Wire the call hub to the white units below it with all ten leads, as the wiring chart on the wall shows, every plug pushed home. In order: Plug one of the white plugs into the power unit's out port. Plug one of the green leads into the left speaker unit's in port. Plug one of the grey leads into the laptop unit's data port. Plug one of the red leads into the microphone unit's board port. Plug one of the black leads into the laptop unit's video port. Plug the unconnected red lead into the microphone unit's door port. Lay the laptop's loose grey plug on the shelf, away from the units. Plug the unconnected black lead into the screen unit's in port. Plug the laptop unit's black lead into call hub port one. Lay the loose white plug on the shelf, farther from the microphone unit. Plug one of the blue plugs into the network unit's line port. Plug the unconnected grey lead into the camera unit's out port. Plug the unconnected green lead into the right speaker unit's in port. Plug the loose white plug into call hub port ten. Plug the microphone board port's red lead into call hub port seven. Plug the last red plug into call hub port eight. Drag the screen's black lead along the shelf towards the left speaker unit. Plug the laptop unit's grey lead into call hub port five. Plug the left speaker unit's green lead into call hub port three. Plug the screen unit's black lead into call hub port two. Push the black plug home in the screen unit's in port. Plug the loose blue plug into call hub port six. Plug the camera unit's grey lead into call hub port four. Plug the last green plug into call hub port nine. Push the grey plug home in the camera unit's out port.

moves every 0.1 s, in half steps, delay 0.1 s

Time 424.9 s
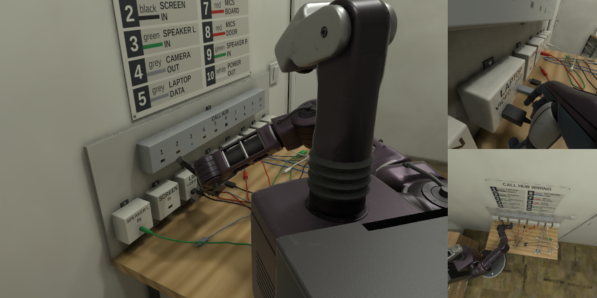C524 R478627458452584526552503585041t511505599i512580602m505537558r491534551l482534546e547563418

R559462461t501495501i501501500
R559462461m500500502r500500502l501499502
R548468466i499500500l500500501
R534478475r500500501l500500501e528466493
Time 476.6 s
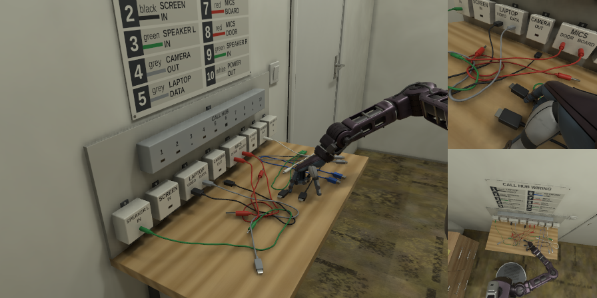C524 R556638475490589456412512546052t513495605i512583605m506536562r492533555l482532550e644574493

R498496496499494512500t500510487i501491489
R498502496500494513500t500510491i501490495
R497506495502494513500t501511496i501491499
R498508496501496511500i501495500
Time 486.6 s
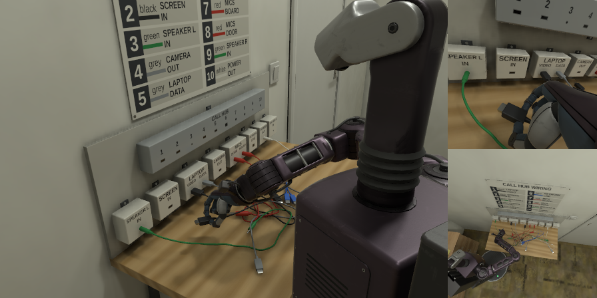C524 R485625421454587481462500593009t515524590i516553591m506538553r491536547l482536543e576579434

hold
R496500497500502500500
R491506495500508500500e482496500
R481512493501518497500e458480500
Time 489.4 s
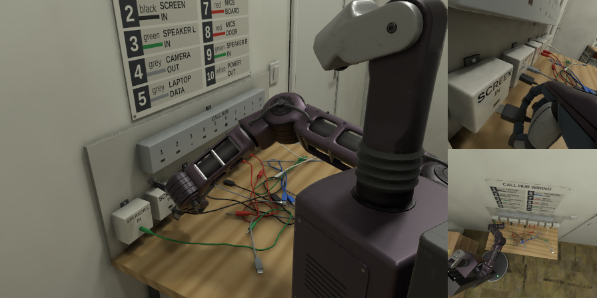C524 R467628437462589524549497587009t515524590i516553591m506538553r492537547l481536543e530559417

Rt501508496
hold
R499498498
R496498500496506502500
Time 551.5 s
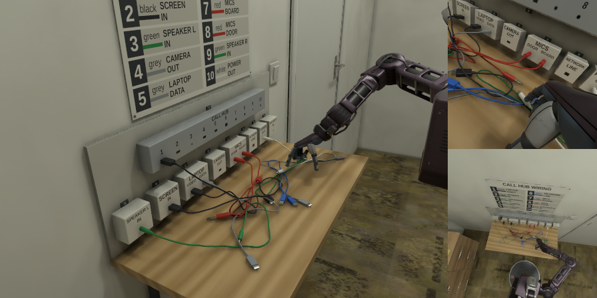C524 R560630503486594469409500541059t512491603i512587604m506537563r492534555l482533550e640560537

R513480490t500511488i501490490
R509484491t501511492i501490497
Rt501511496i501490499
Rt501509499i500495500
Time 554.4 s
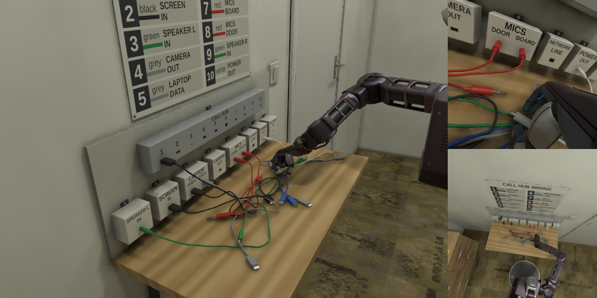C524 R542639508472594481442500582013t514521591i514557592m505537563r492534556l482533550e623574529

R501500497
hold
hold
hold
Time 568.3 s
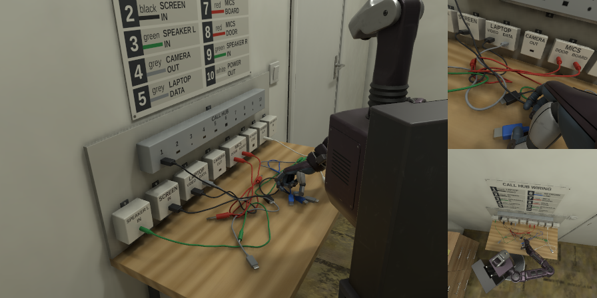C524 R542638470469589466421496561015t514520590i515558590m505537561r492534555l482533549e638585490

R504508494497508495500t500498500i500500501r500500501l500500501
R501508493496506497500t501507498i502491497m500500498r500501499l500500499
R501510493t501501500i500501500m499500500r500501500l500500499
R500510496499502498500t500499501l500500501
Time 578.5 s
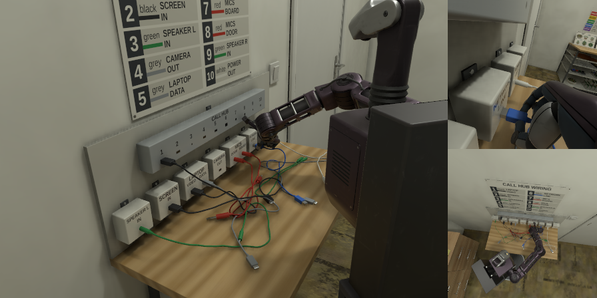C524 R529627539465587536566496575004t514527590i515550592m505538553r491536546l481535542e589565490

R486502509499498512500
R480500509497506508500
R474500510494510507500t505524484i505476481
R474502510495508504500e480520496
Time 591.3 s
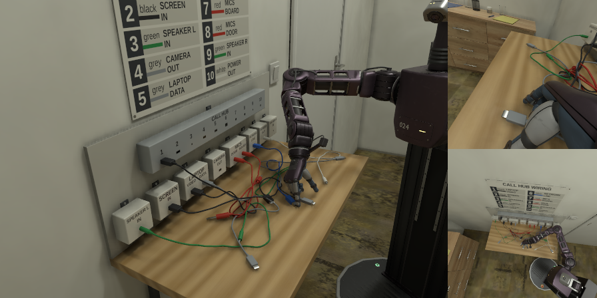C524 R556638467538589474425513435054t513494604i513583606m505536563r492534556l482532550e563571556

hold
hold
R504490498
R504480500
R507476506500504500500
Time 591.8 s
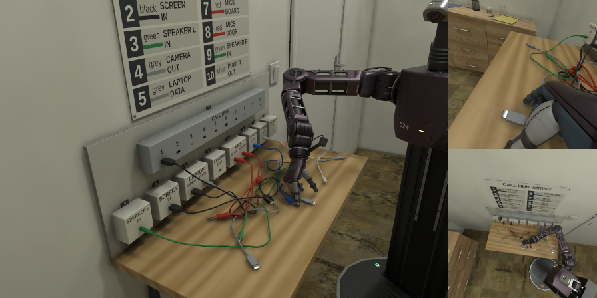C524 R556638468538589474425513435054t513494604i513583606m505536563r492534556l482532550e564571557

R510480511498506501500
R515488517499510503500
R518498518501510502500
R513512514
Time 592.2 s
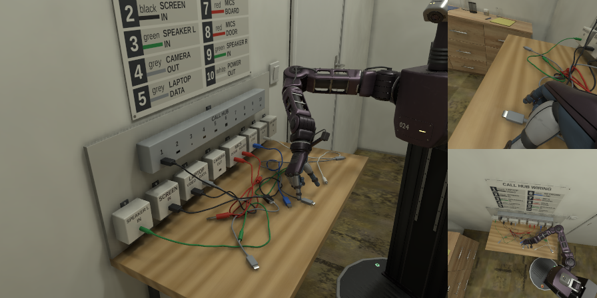C524 R557634470536589472422512438054t513494604i513583606m505536563r492534556l482532550e565570560

R505522502
R496524491
R488516484500500500500
R483506479
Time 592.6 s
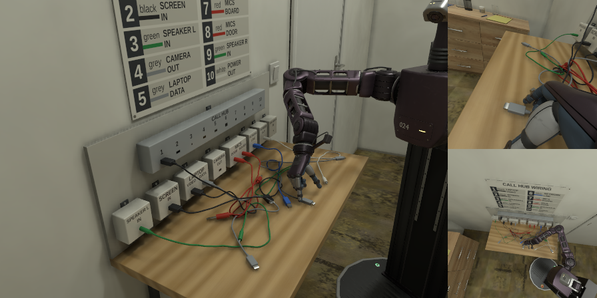C524 R558637471535589472421512440054t513494604i513583606m505536563r492534556l482532550e565573561

R483502479
R489500485
hold
hold
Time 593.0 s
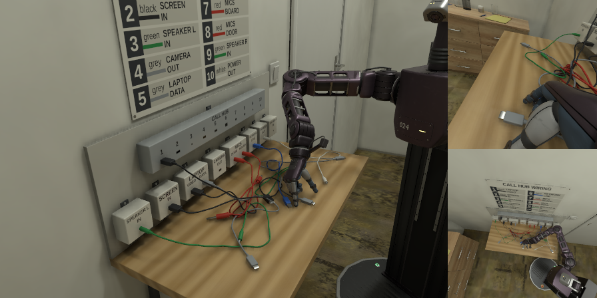C524 R555638467535589472421512440054t513494604i513583606m505536563r492534556l482532550e564573557

R502498499
hold
Rt500506499i500495497
R502494499t500510494i500490490
R502492499498500501500t500511489i500490488
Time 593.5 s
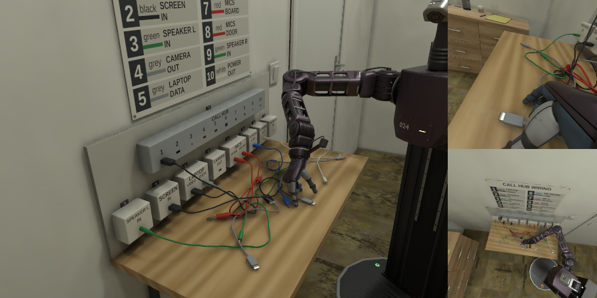C524 R555638467535589472421512440047t513498604i512579605m505536563r492534556l482532550e564573557

R502492499495500503500t500510487i500491489
R499496498491500504500t501510491i501490494
R499500498487500506500t501511496i502490498
R499504498487500506500t501510499i501495500
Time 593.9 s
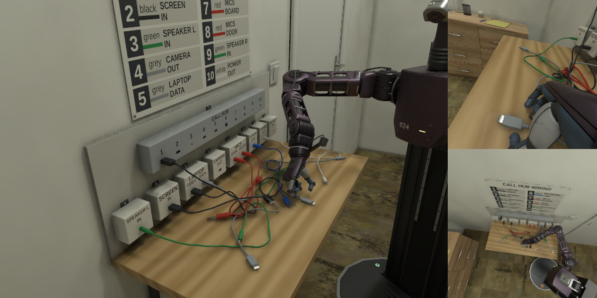C524 R554637467533589468421508440026t513512591i513565592m505536563r492534556l482532550e564573558

R502506499491502504500t500504500i500495500
R501506497495502503500
R502508499496500502500
R501506497496500502500t500501500
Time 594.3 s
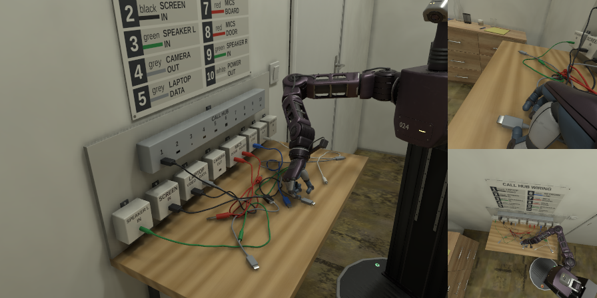C524 R554638466531588462420502440017t514518591i514559592m505536563r492534556l482532550e565577560

R502506499496500502500
R502508499t500499499i500499499
R502508499t500504498i501494498m500500498r500500498l501501499
R504508498t500501500i500501500m500500499r500501500l501500500
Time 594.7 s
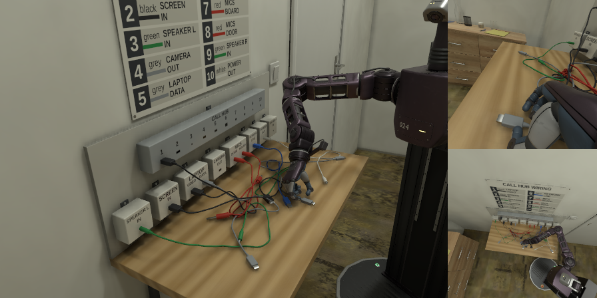C524 R554640466530587461420500440016t514519590i514558591m505536563r492534555l482532550e565579561

R504506498i500502501r500500501
R504506498m500500501r500500501l500500501
R501506497
R504508498
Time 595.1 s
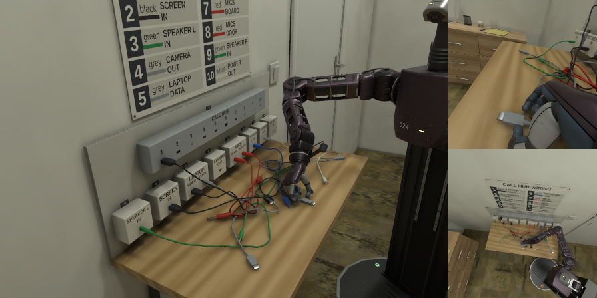C524 R554641466530587461420500440015t514520591i514558592m505536562r492534556l482533550e565580561

R504508498
hold
hold
R502500499
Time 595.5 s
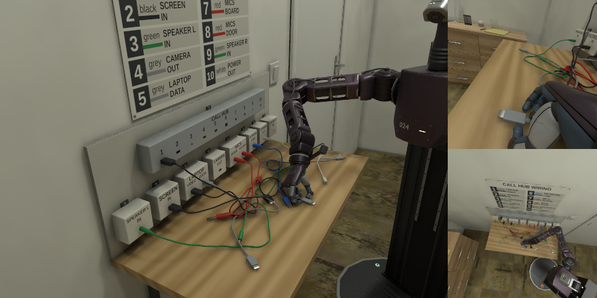C524 R554643466530587461420500440015t514520591i514558592m505536562r492534556l482533550e565582561

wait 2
Rt501505500i500495500
hold
Ri501495500
Rt500502500i500495500
Rt500502500i501495500
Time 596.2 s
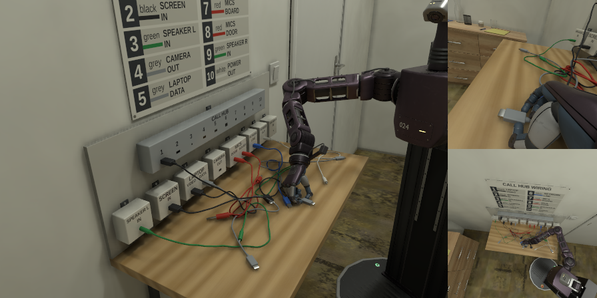C524 R554643466530587461420500440008t514524591i515554592m505536562r492534556l482533550e565582561

Rt500501498i501496498
Rt501511494i502488493m500500498r500500498l500500498
Rt503520488i504482486m500500497
R502496499t503522487i505480485r500500497l501500498e498490501
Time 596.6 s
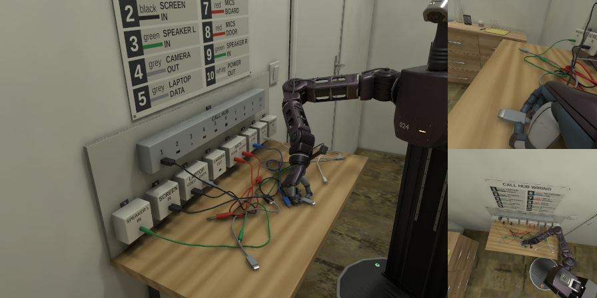C524 R554643466530587461420500440006t514525590i515551591m505536562r492534555l482533550e565582561

R499478503t503524486i505478484m500500497l501501498
R494454507r500500498
R489426510t502524485m500500497r500500498l500500498
R486412513t502524484r500500498l500500498
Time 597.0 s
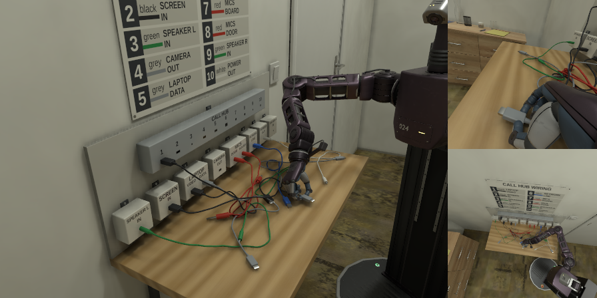C524 R554640467530587461420500440006t516525591i515551592m505536558r492534553l483533547e565578561

R490416511
R493436508501498502500i505478483m500500498r500500498l500500498
R497464504
hold
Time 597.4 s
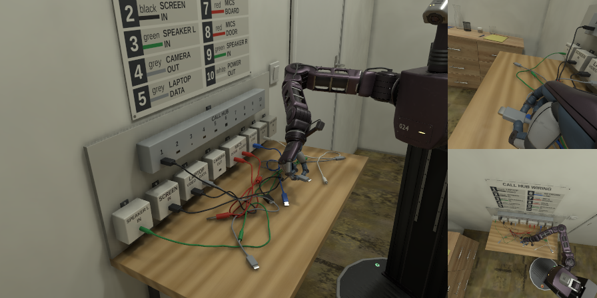C524 R551623469530587461420500440005t516526591i515551592m505536556r492534550l482534545e566567565

R502498499m500501498r500501498l500501499
hold
hold
hold
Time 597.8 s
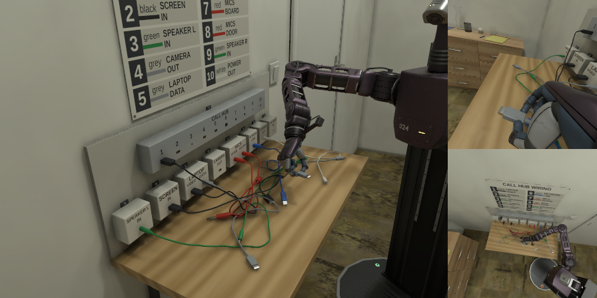C524 R550621470530587461420500439006t516526591i515551592m505537553r492534548l482534543e567566565

B500501499
Rt501523484r500501499l500501499 B501504496
B502509490
B503514484
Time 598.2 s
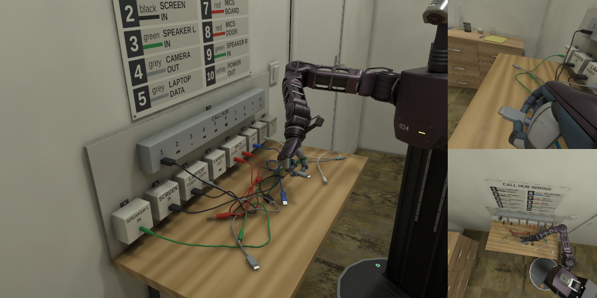C524 R550622470529587461420500440006t516526591i515551592m505538553r492535547l482535543e567566565

B504520479
B505525474
B506529469
B508534464
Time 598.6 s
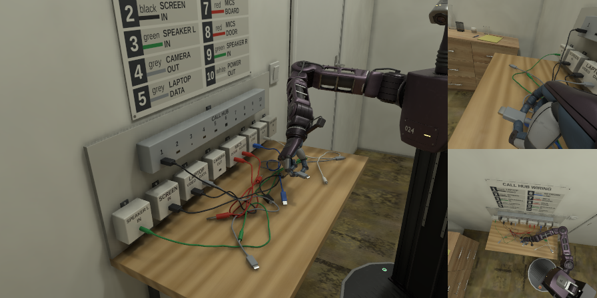C524 R550622469527587459416500445006t516526591i515551592m505538553r492535547l482535542e572566563

B509538459
B510543454
B511547449
B513550446
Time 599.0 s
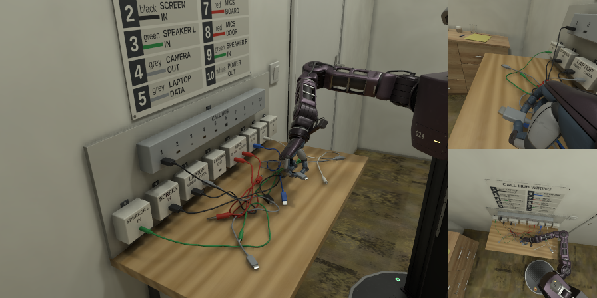C524 R549622468522587456410500456006t516526591i515551592m505538553r492535547l482535542e582566559

B514554441
B515557438
B516562433
B516564431
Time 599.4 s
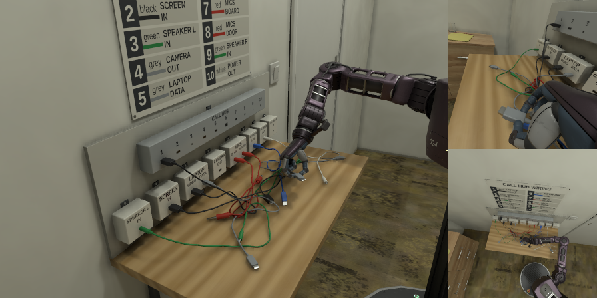C524 R548621467514587453404500472006t516526591i515551592m505538553r492535547l482535542e595566551

B517567428
B518568426
B519571423
B520573420
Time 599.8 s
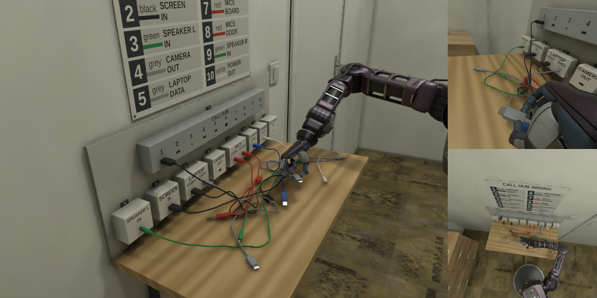C524 R546621465504587451400500492006t516526591i515551592m505538553r492535547l482535542e609566538

B521575418
B521575419
B521576418
B521576417
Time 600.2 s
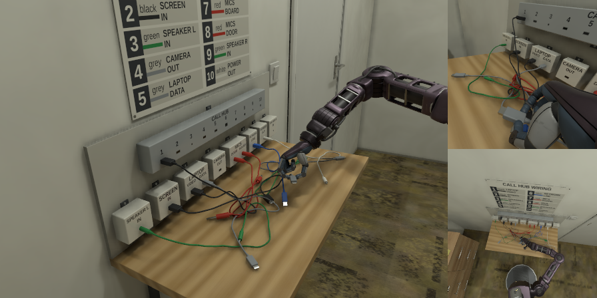C524 R544621463493587452401500515006t516526591i515551592m505538553r492535547l482535542e622566521

B521577415
B521577416
B521576417
B521577417
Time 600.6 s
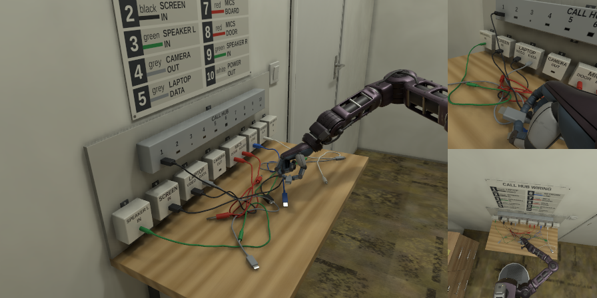C524 R541621463481587455407500538006t516526591i515551592m505538553r492535547l482535542e631566500

B520575419
B520573421
B519570422
Ri505477482r499501500 B519569424
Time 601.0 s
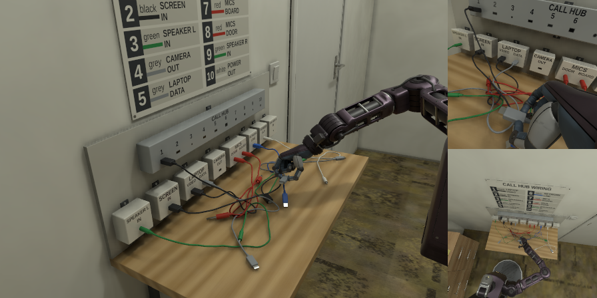C524 R538621463473587460417500556006t516526591i515551592m505538553r492535547l482535542e634566479

B518568426
B517565430
B515561434
B515558437
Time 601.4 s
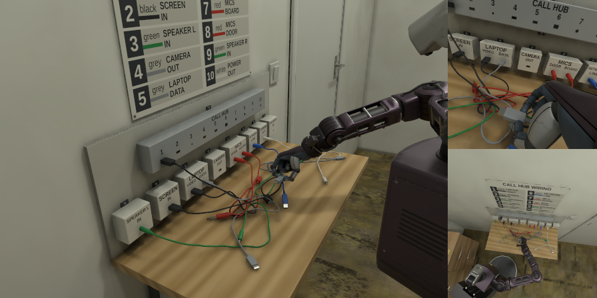C524 R536621464464587467432500574006t515526591i515551592m505538553r491536547l481535542e633566459

B514555440
B513551444
B511548449
B510544453
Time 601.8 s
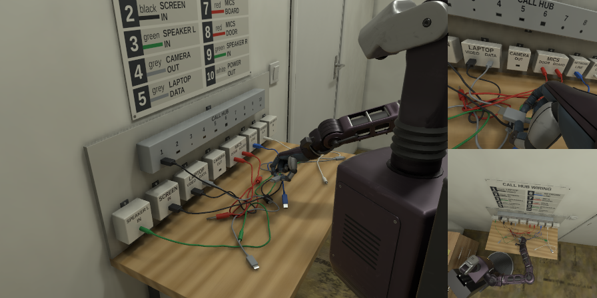C524 R534622465459587473444500583006t515526591i515551592m505538553r491536547l481535542e629566443

B509540457
B508534463
B507530468
B506525473
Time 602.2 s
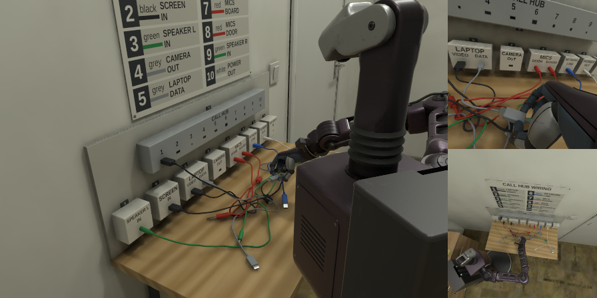C524 R533622466456587479456500590006t515526591i515551592m505538553r491536547l481535542e624566432

B505521478
B503516483
B502511488
B501505494
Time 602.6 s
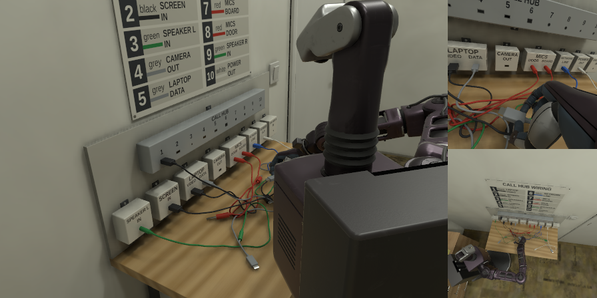C524 R532622466455587481461500592006t515526591i515551592m505538553r491536547l481535542e621566427

hold
hold
hold
hold
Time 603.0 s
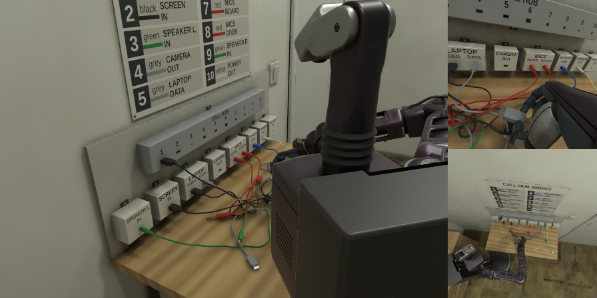C524 R533622466455587481462500592006t515526591i515551592m505538553r491536547l481535542e621566426

hold
hold
hold
R497500499t501523485i505477481
R496502500500504500500
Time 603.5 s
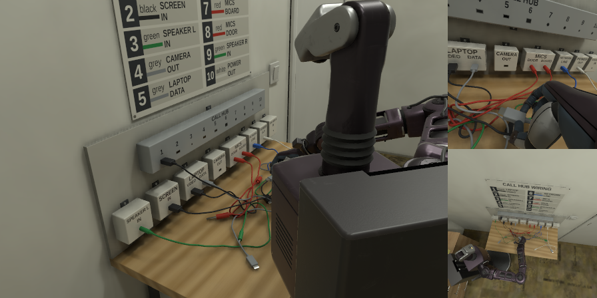C524 R532622466455587481462500592006t515526591i515551592m505538553r491536547l481535542e621566426

R489506501500508500500
R483510501500514500500e483504510
R478514504502518499500e478502515
R475518508502524499500e469500519
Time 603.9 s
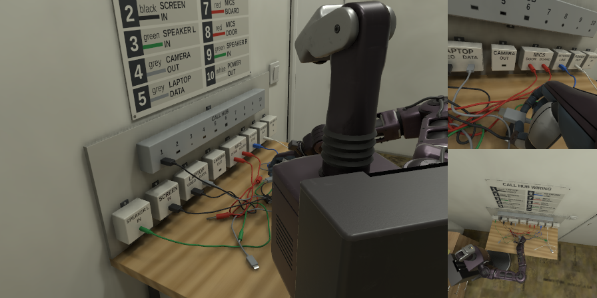C524 R531623467454587484467500594006t515526591i515551592m505538553r491536547l481535542e619567427

R470518512500532500500e458496524
R467520515500538500500e447492528
R463518520501546502500e431484531
R458514524503552501500e409472532
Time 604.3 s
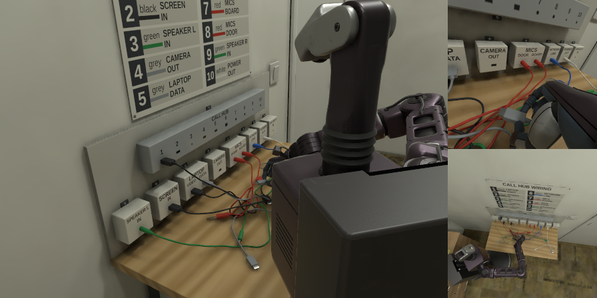C524 R525627470452587494487500599006t514526591i515551592m505538553r491536547l481535542e611566432

R456508530503558501500e392462529
R456498532502560499500e380456522
R459490531502558499500e379456511
R462482527502552499500e394462502
